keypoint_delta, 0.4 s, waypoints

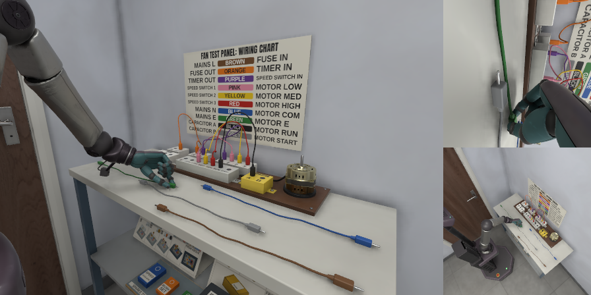R -170 289 658, 70 61 -36, 46 0 89, 1, tips 14 36 125, 15 60 126, 6 44 74, -10 40 66, -21 39 60. Base. Camera 302, 0 25 97, 100 0 0

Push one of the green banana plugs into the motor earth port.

R494480502502500504498500496t502513495i502488494m500500495r500500495l501502495 B500500500
